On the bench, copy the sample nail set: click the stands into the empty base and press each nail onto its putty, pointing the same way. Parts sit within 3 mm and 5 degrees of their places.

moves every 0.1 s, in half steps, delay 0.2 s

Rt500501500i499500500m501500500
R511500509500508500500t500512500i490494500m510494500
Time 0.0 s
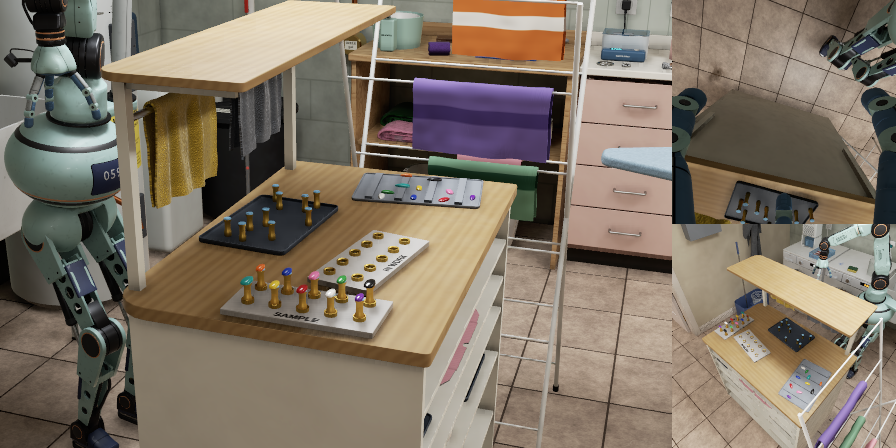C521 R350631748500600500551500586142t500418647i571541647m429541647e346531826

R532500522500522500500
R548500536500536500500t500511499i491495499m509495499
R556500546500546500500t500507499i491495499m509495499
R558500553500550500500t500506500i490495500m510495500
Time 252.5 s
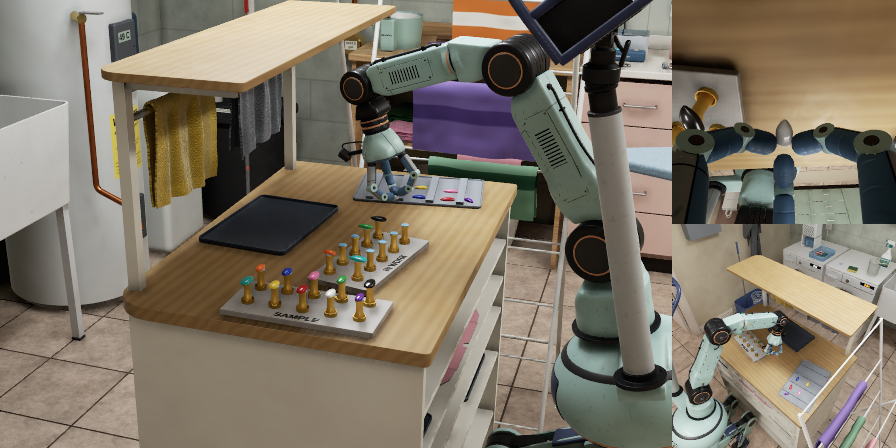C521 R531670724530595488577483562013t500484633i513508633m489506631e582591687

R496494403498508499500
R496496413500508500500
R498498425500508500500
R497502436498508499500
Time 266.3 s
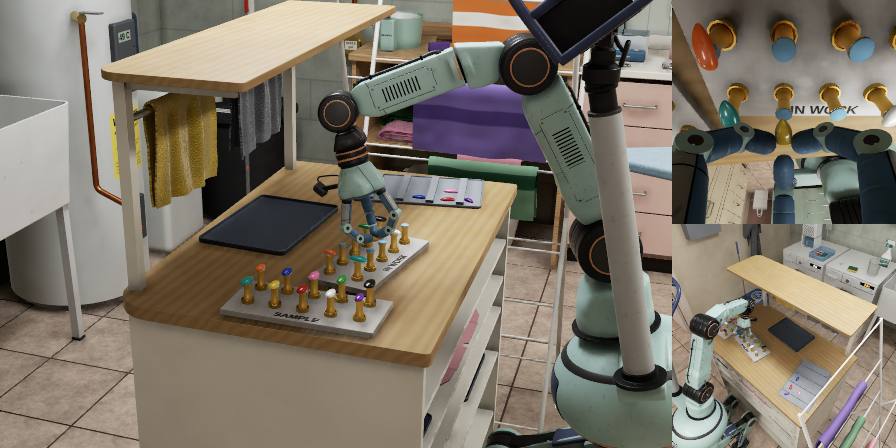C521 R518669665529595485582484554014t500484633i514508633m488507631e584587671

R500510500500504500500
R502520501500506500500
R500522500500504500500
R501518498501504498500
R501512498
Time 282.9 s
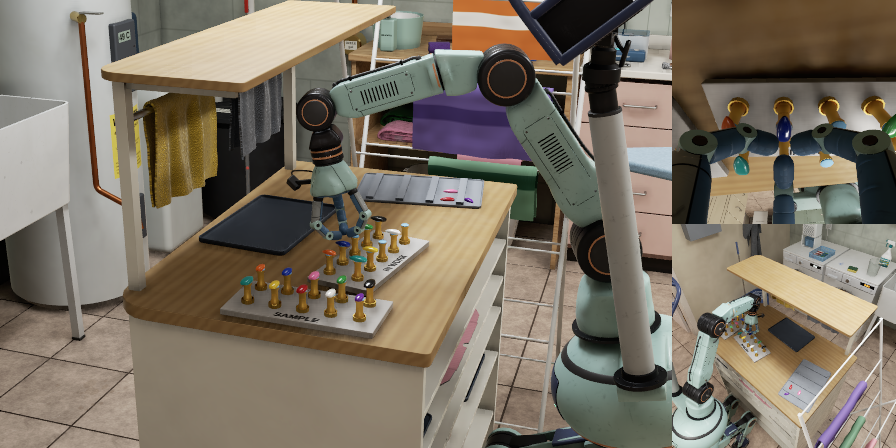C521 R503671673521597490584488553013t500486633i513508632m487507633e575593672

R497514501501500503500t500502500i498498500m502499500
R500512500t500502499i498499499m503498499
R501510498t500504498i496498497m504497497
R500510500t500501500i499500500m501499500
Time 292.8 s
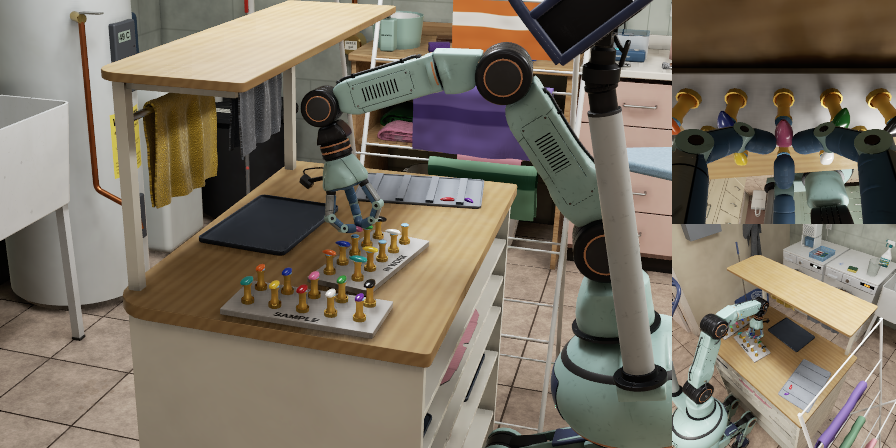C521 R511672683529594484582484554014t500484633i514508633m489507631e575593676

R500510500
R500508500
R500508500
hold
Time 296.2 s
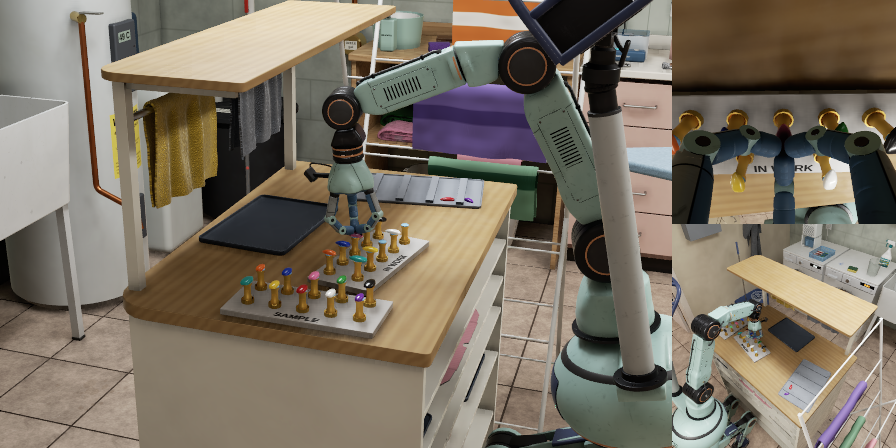C521 R509674685510599496585494553005t500489632i508505632m491505632e585587674

R502510501
hold
Rt500499502i501500502m500501501
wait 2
R502502501t500488503i511506502m491506501
R500496500t500486503i513507502m489508501
R500486500t500485503i514508502m491506501
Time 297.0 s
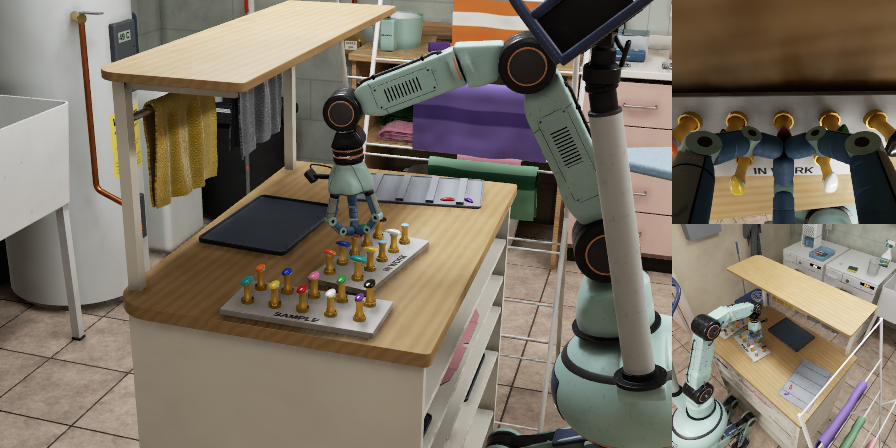C521 R508675685509600497585494553003t500490631i508505631m491505632e585587674

R503478503t500495500i504502500m497502500
R516480524501496498500t500502499i499499500m500499500
R531486548501492498500t500504498i496498499
R545492567499488497500
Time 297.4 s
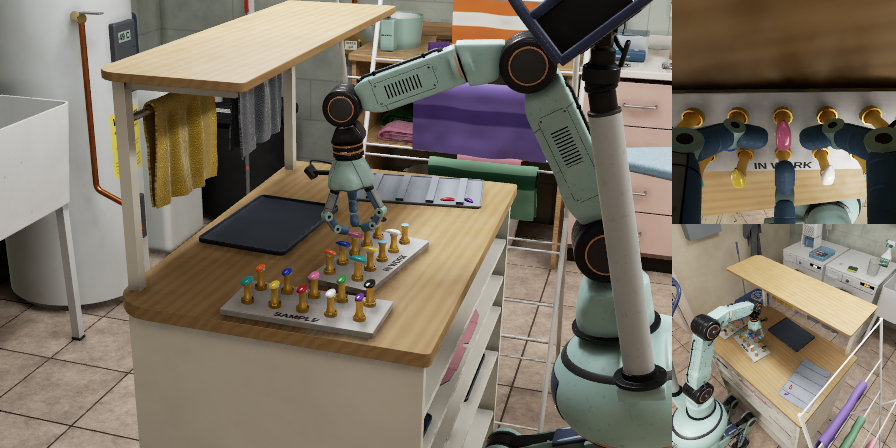C521 R509673685509599496585494553030t500476635i520512634m482511633e585587674

R553500579498484495500
R557504586499482493500t500501500
R559506586501484494500
R556508583500486496500
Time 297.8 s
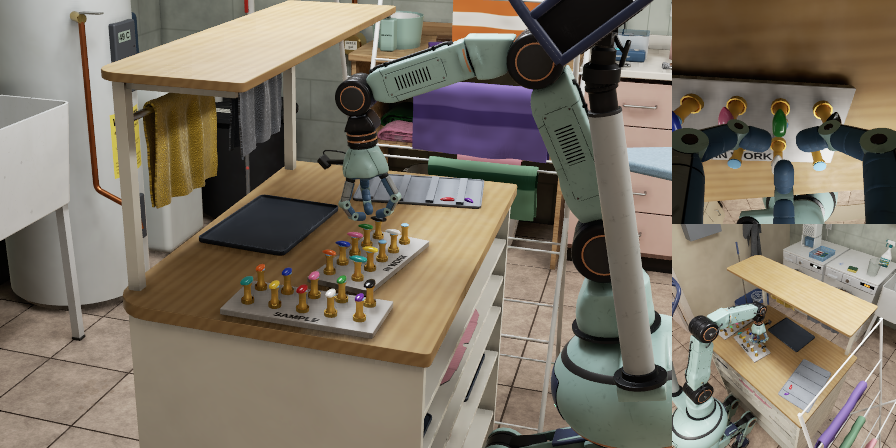C521 R518670699512599497580492560025t500479633i517510633m482510633e590585675

R557508586500486496500
R555510585500488496500
R557510586500488496500
R557512586500486496500
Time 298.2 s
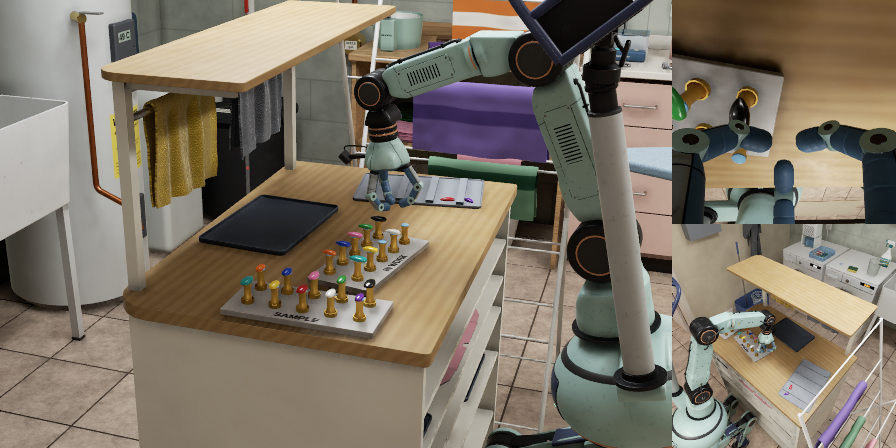C521 R530672718516599497572490569024t500480633i517510633m482510633e592585678

R557512586500486496500
R557512586502488496500
R557512586502488496500
R555514585501486494500
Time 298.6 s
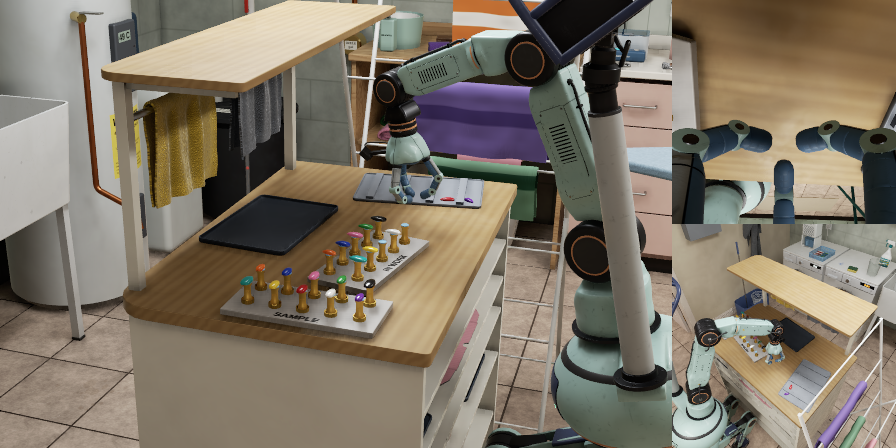C521 R543674737519598498565490576024t500480633i517510633m482510633e592586683

R555516585499484493500
R551516579498484495500
R547514573500486496500
R541512561500488496500
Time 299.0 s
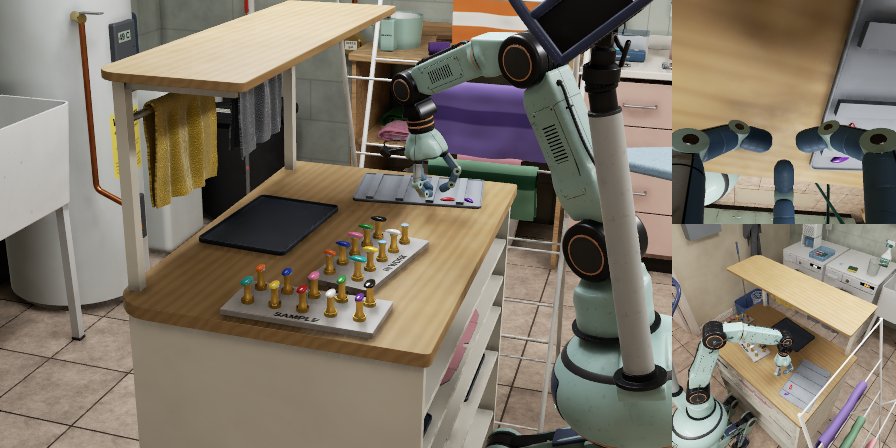C521 R555677755522597499556488582024t500480633i517510633m482510633e590588691

R533512549500490496500
R525512539501494498500
R519510528
R511504516
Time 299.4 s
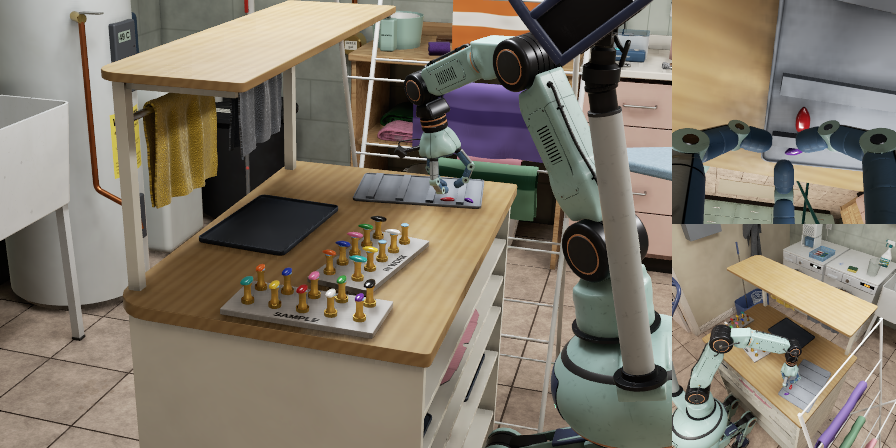C521 R564680770525597500548488587024t500480633i517510633m482510633e590592699

hold
hold
hold
R498512499
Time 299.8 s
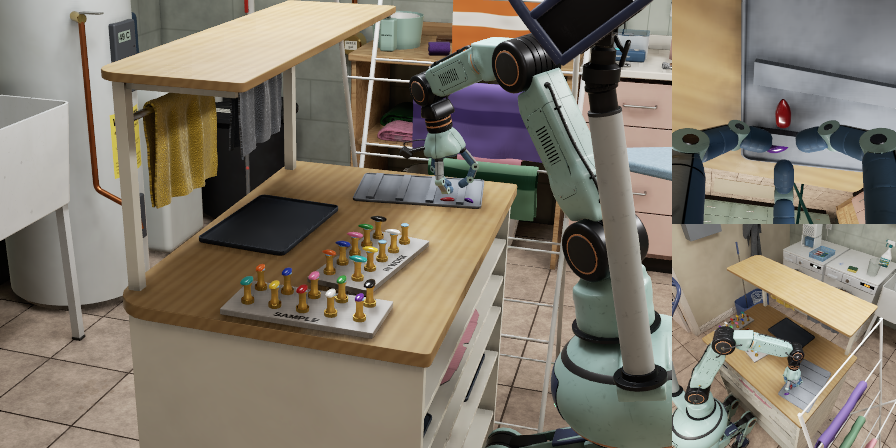C521 R567681773525597500547487587024t500480633i517510633m482510633e590593701

R498522499
R498524499
R498522499
R500518500
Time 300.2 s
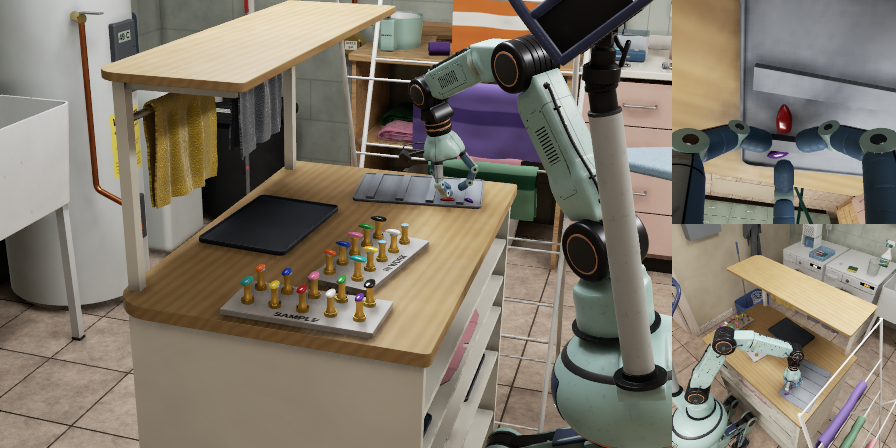C521 R566684773525597501547487587024t500480633i517510633m482510633e589593701

R500512500
hold
R500504500
hold
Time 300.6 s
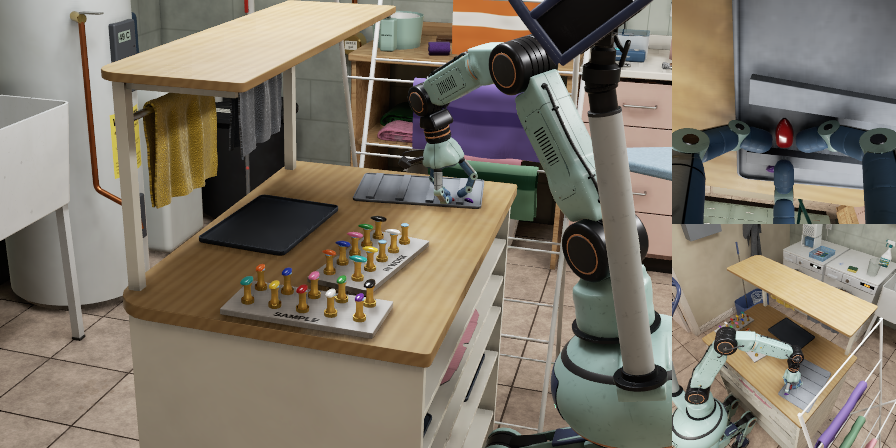C521 R566687773525597500547487587024t500481632i517510633m482510633e589594702

hold
R500504500501500498500t500504500i495497500m505497500
hold
Rt500504500
Rt500501500i499500499m504498500
Rt500501499i497497497m502499499
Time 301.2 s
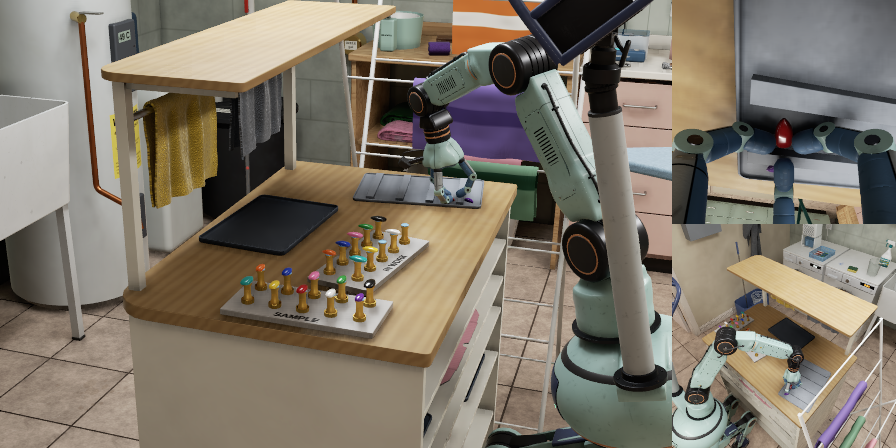C521 R566687773526597500547487587017t500483633i514508633m485508632e588594702

Rt500502498i496496497m502499499
Rt500503498
hold
hold
